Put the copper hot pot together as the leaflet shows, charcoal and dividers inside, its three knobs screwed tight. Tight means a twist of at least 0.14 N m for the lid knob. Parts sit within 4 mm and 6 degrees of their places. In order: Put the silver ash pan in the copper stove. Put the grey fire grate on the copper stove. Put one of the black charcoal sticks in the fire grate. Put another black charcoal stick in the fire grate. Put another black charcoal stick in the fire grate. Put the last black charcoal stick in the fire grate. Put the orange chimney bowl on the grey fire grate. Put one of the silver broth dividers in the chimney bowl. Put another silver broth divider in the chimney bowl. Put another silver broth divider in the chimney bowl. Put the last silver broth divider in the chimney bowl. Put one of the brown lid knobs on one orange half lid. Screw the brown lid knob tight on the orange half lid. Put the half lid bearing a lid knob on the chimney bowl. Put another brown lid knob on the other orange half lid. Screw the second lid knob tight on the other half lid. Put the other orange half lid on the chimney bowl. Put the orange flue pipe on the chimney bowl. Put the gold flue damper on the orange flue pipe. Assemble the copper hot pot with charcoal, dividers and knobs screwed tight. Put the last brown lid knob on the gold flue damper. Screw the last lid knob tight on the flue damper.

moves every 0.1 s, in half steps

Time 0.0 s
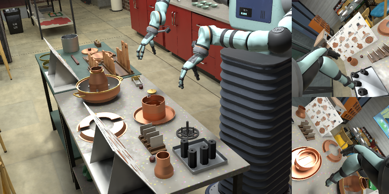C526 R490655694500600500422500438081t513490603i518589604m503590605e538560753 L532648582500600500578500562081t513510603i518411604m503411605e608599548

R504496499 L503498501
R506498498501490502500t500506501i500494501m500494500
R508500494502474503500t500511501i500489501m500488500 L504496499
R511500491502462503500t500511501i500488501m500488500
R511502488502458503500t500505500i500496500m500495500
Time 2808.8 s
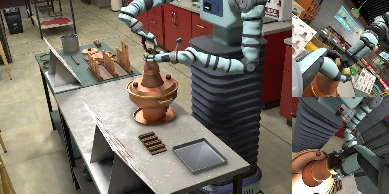C526 R493640670500600500594500467019t512525604i517558605m504556604e492595743 L494646670440504580579491560052t513493605i518429605m504428606e611659642

R504498502500546500500i500486496m500495499
R501498502500562500500t503516495
R501498502500568500500
R501498502500568500500
R501498502498568501500
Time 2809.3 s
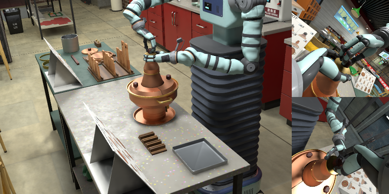C526 R493640670500600501567501426018t511525604i518556605m504554604e490596757 L494646670440504580579491560052t513493605i518429605m504428606e611659642

R503498501498568501500
R503498501498568501500
R503500501500566500500
R503498501499566498500
R503498501500568500500
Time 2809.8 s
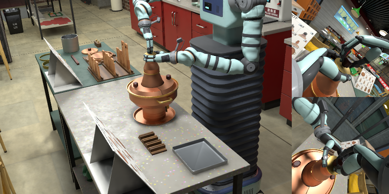C526 R494640670500600501502501400018t511525604i519556605m504554604e489590765 L494646670440504580579491560052t513493605i518429605m504428606e611659642

R502498499500570500500
R502498499498570501500t505517495e500502486
R502498499498568501500
R502498499500568500500
R502498499501570502500
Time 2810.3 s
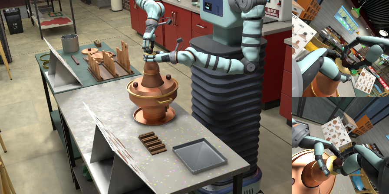C526 R494640670500600500440500420018t511524604i518556605m504554604e489589760 L494646670440504580579491560052t513493605i518429605m504428606e611658642

R502500499501570502500
R502498499501568502500
R500498500501566502500t504515495i499491497m500498499
R500498500501546502500t502506498i499496499m500499499
Rt500499500i500501500m500501500
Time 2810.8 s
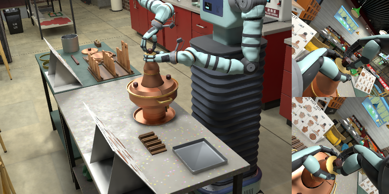C526 R494640670500600500406500467019t511523604i518556605m504554604e490585747 L494646670440504580579491560052t513493605i518429605m504428606e610658642

Rt500499500
Rt501499500i500502500m500502500
Rt501499500i500503500m500503500
Rt501496500i500505500m500505500
R503496501t501495500m500505501
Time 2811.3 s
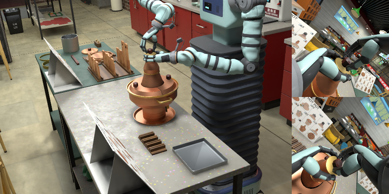C526 R493640670499600500405500468026t511520604i518559605m503557604e490585746 L494646670440504580579491560052t513493605i518429605m504428606e611658642

Rt501496500m500504501
R501496502500482500500m500503501
R503496501500446500500
R504496502499418498500
R502498503499408498500
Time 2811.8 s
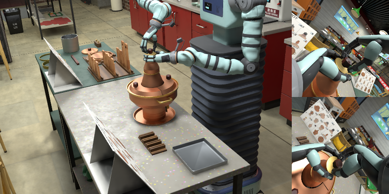C526 R494640669500600501423501436033t512516604i518562605m503562605e489588755 L494646670440504580579491560052t513493605i518429605m504428606e611658642

R499498503500406500500
R501496502499406498500
R503496501499406498500
R500496500497406499500
R500496500499406498500
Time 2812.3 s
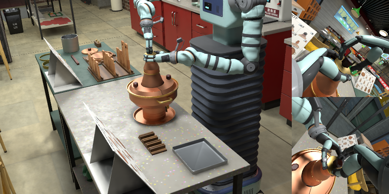C526 R494640670499600501502501400033t512516604i518562605m503562605e489590765 L494646670440504580579491560052t513493605i518429605m504428606e611658642

R502496499499408498500
R502496499498408497500
R502496499501406497500
R504496499500406500500t500505500i499496500m500495500
R504498499500408500500t500511500i499491500m500489500
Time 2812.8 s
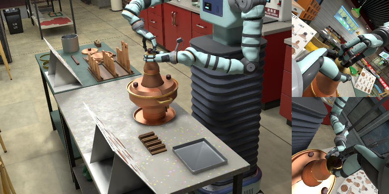C526 R493640670500600500574501433033t512516604i518562605m503562605e490595752 L494646670440504580579491560052t513493605i518429605m504428606e611658642

R504496499502426499500t501503500i499500500m500499500
R504496499502462499500t501507499i500497499m500499499
Rt501512496i500493498m500499498
Rt501517495i500489497m500495498
R502498503501508502500
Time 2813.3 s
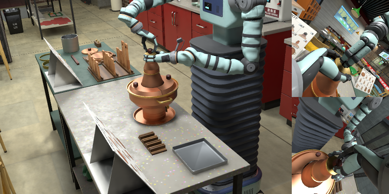C526 R494640669501600500595500470019t513524604i518557605m503555604e492594742 L494646670440504580579491560052t513493605i518429605m504428606e611659642

R501498502501522502500t502516495i500489497m500496499
R501498502500538500500i500488497m500496499
R502500503500554500500i499488497
R502500503500564500500
R503498501498568501500
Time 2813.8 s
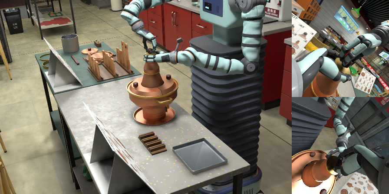C526 R494640669500600501575501434018t512525604i518556605m503554604e490595753 L494646670440504580579491560052t513493605i518429605m504428606e611658642

R503498501498568501500
R503500501500568500500
R503500501500568500500
R503498501500568500500
R503498501500568500500
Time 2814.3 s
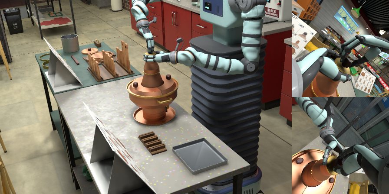C526 R494640670500600501519501402018t512524604i518556605m503553604e489590764 L494646670440504580579491560052t513493605i518429605m504428606e611658642

R503498501498568501500
R503500501498566501500t504517495
R500500500500568500500
R502498499500568500500
R502498499501568502500
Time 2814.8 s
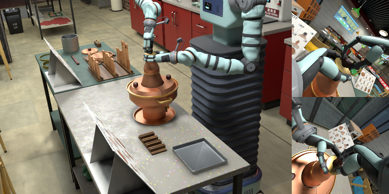C526 R494640670500600500455500411018t512524604i518556605m503553604e488586763 L494646670440504580579491560052t513493605i518429605m504428606e611658642

R502500499501570502500 Lt501480497i499516498
R502500499501570502500
R500498500503568501500
R500500500503568501500
R500500500501556502500t503510498i500494499m500499500
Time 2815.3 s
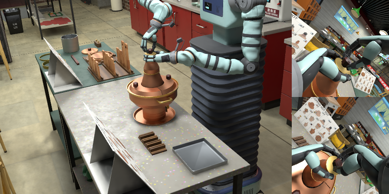C526 R494640670501600500410500457018t512524604i518555605m503553604e489583749 L494646670440504580579491560051t513493605i518429605m504428606e610658642

R500496500501528502500t500501500i500499500m500500501
R500496500503508501500t500499500i500501500m500501500
Rt500499500i500502500m500502500
Rt501499500i500503500m500503500
Rt501499500i500503500m500503500
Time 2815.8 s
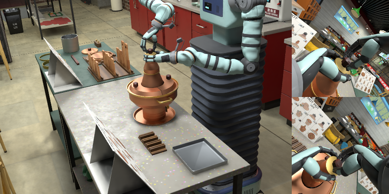C526 R494640669500600500405500468023t511521605i518557605m503555604e490582746 L494646670440504580579491560052t513493605i518429605m504428606e611658642

Rt501496500i500504500m500505500
Rt502495499m500505500
Rt501496500m500504501
R501498502500488500500t501499500
R503498501500452500500
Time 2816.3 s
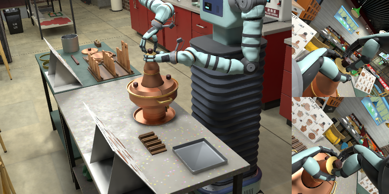C526 R493640669500600501406500465033t513516604i518561605m503561605e490582747 L494646670440504580579491560052t513493605i518429605m504428606e611658642

R504498502500420500500i500501500m501501500
R501498504500408500500
R501498504497406499500
R501496502497406499500
R500496500499406498500
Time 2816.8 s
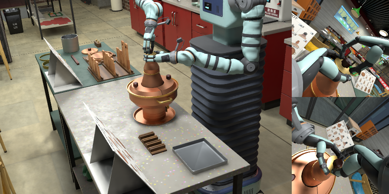C526 R494640670500600502456501410033t513517604i518562605m504562605e488588763 L494646670440504580579491560052t513493605i518429605m504428606e611658642

R500496500499406498500
R500496500497406499500
R500496500499408498500
R502496499499408498500
R504496499499406498500
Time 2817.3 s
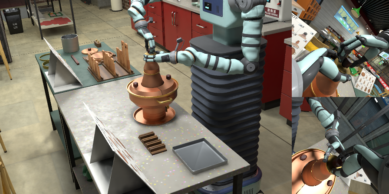C526 R493640670499600501550501414033t513517604i518562605m504562605e489592760 L494646670440504580579491560051t513493605i518429605m504429606e611658642

R504498499499406498500t500504500i500497500m500496500
R504496499502406499500t500509500i500492500m500491500
R504496499502418499500t500504500i500495500m500497500
R503496501500454500500t500506499i500497500m500499500
R501496502501486502500t501512496i499493498m500498498
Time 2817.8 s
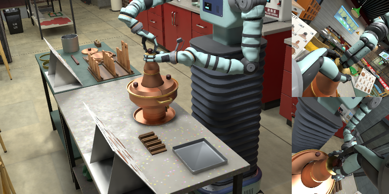C526 R494640669501600499595499470023t513522604i518558605m504557605e492593743 L494646669440504580579491560052t513493605i518429605m504429606e611659642

Rt501518494i499489497m500494498
R502498503501506502500t501516495
R503498501500520500500i500487496
R503498501500534500500t501516495
R502498503500552500500m500496499
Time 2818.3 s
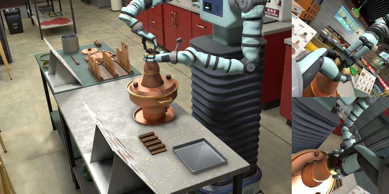C526 R494640669500600500591500458018t512525604i518556605m504554604e491594746 L494646670440504580579491560051t513493605i518429605m504429606e611658642

R502498503500564500500t503517495
R501498502500568500500
R503500501500568500500
R503498501498568501500e494480545
R503498501498568501500
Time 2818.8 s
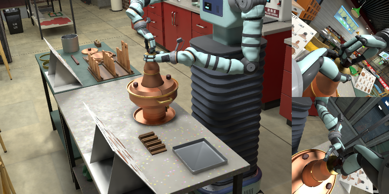C526 R494640670500600501547501412018t512525604i518556605m504554604e489592760 L494646670440504580579491560051t513493604i518429605m504429606e611658642

R503498501500566500500
R503500501499568498500
R502500499499568498500
R503498501500568500500 Lt500480498
R503498501501568502500t505517494
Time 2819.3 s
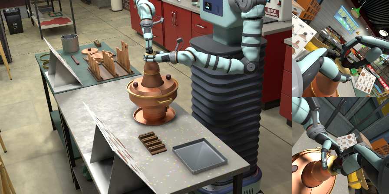C526 R494640670500600500490500401018t511525604i518556605m504554604e488584764 L494646670440504580579491560051t513493604i518429605m504429606e611658642

R502500499500568500500
R502498499500570500500
R502498499501570502500
R502500499501568502500
R502498499501568502500
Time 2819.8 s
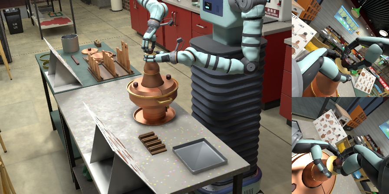C526 R494640670501600500426500432018t512524604i518556605m504554604e488583756 L494646670440504580579491560051t513493605i518429605m504429606e611658642

R499498498501570502500
R499498498501560502500t503512497i499493498m500498499
R500496500504534502500t501503500i500499500m500499500
R500496500t501500500i500501500m500501500
Rt500499500i500502500m500502500
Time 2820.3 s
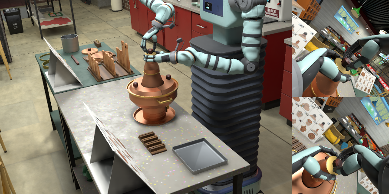C526 R494640669500600500405500468020t511522604i518556605m503554604e490579745 L494646669440504580579491560051t513493605i518429605m504429606e610658642

R501498502500500500500t501499499i500503500m500503500
Rt501499499i500503500m500503500
Rt501497499i500504500m500504500
Rt501497500i500501500
R503496501500488500500
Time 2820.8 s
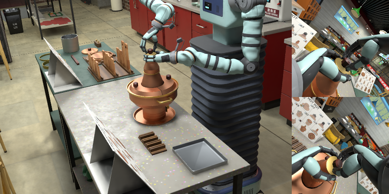C526 R494640669500600500405500468028t512519603i518560605m503558604e490580745 L494646670440504580579491560052t513493605i518429605m504429606e611658642

R503496501500452500500i500500501m500503500
R502496503500420500500t500499501i500501501m500503501
R501496504500408500500
R499498503500406500500i500501500
R501498502499406498500t501500500
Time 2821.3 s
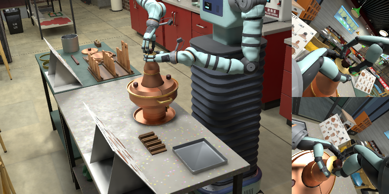C526 R494640669500600502448501414032t512517604i518561606m503562605e488585760 L494645670440504580579491560052t512493605i518429605m504429606e611658642

R503496501499406498500
R500496500497406499500
R500496500497408499500 L503498501
R500496500499408498500
R502496499501406497500
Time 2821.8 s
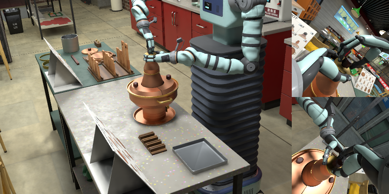C526 R494640670499600501534501406032t513517604i518562606m503562605e489588762 L494646670440504580579491560052t513493605i518429605m504429606e611658642

R502496499499406498500
R503496501499406498500t500504500i499495500m500496500
R504496499502406499500t500509500i499494500m500490500
R504496499500418500500t500510500i500494500m500495500
R503498501500454500500t500504500i500494500m500495500
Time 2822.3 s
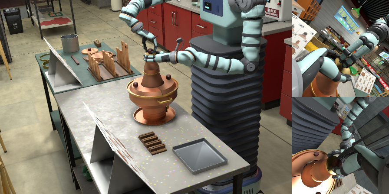C526 R494640669500600500594500465021t513523605i518557606m503555605e491592744 L494646670440504580579491560052t513493605i518429605m504429606e611658642

Rt500502499i500496499m500499499
Rt500509497i500491497m500497498
R502498503501504502500t501517495i499488496m500495498
R501498502501518502500t501518494i499487496
R501498502500536500500t501518494i499487496m500495499
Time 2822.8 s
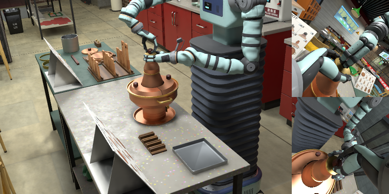C526 R494640669500600500594500465018t513524604i517556605m503553604e492592743 L494646670440504580579491560052t513493605i518429605m504429606e611658642

R501498502500554500500i500486496
R501498502500568500500
R502498503500572500500t503517494
R504498502500570500500
R503498501498570501500
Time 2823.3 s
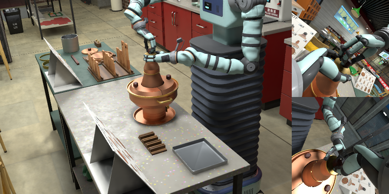C526 R494640669500600501562501421017t511524604i519555605m503553605e489591758 L494646670440504580579491560052t513493605i518429605m504429606e611658642

R503500501498572501500e495468535
R503498501500572500500
R503498501500572500500
R503498501500572500500t505518494
R503498501500572500500
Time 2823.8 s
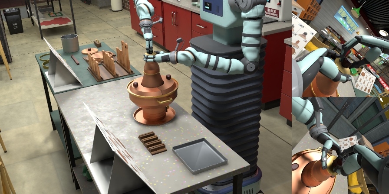C526 R494640669500600501497501400017t511524604i519555605m503552605e488582764 L494646670440504580579491560051t513493605i518429605m504429606e611658642

R503498501500572500500
R503498501498572501500
R502498499499572503500
R503498498501572502500
R502498499503572501500
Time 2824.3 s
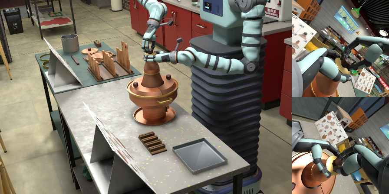C526 R494640670500600500429500430017t512523604i519555605m503552605e488580756 L494646670440504580579491560051t513493605i518429605m504429606e611658642

R502498499501564502500t504512497i499492497m500498499
R502496499502536503500t501503500i500498500m500499500
R502496499t500499500i500501500m500501500
R502498499503502501500t500499500i500502500m500502500
Rt501499500i500502500m500502500
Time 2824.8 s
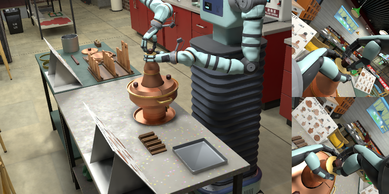C526 R494640669500600500411500454021t511521604i519556605m503553605e489578748 L494646670440504580579491560051t513493605i518429605m504429606e611658642

R501496502500500500500t501499500i500503500m500503500
Rt501495500i500506500m500507500
Rt502494500m500507500
Rt501496500i499503500
Rt501499500m501503500
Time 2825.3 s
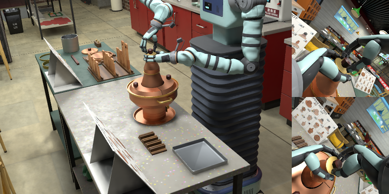C526 R494640669500600500411500454033t512516604i519562605m503560605e489578748 L494646670440504580579491560051t513493605i518429605m504429606e611658642

Rt500501500 Li500514499m499507498
hold
R503498501500492500500
R503498501500480500500
R502498503500472500500
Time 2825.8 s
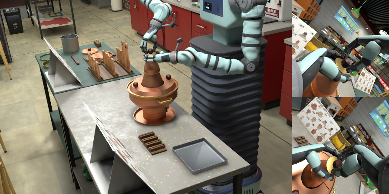C526 R494640669500600501417500445033t513516604i518562605m504562605e489579750 L494646670440504580579491560051t513493605i519429605m503429605e611658642

R501496504500466500500
R501496502500464500500
R501498502500464500500
R501498502497464499500
R503498501497464499500
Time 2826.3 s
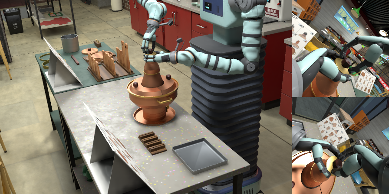C526 R494640669500600500440500420033t513516604i518562605m504562605e488582758 L494646670440504580579491560051t513493605i519429605m503429605e611658642

R501496502500464500500
R501496502500462500500
R503498501500462500500
R503498501500464500500
R501498502499464498500
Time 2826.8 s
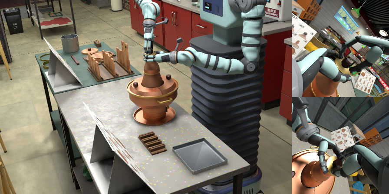C526 R494640669500600500472500404033t513516604i518562605m504562605e488582763 L494646670440504580579491560051t513493605i519429605m503429605e611658642

R501498502499466498500
R501496502500472500500
R503496501500480500500t500502500i500498500m500499500
Rt500507500i500492500m500493500
R503498501500500500500t500511500i500489500m500489500
